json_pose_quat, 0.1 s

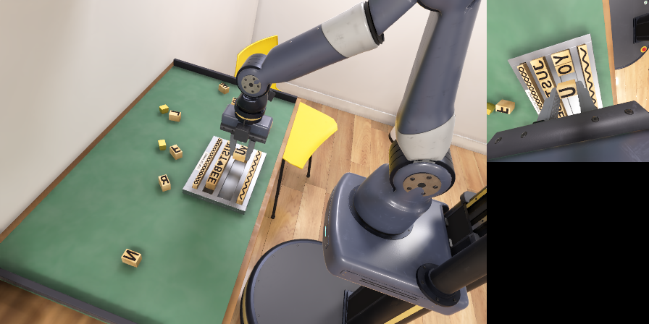R 437 -6 71, 0 1 -100, -100 0 0, 31. Base. Camera 351 536 627, 9 -68 -73, -94 -29 15
{"arm": {"position": [0.437, -0.006, 0.071], "rotation": [0.004, -0.708, 0.706, 0.003], "gripper": 0.031}, "base": [0.000, 0.000, 0.000]}

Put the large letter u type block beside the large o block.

{"arm": {"position": [0.434, -0.012, 0.067], "rotation": [-0.001, -0.706, 0.708, 0.002], "gripper": 0.022}}
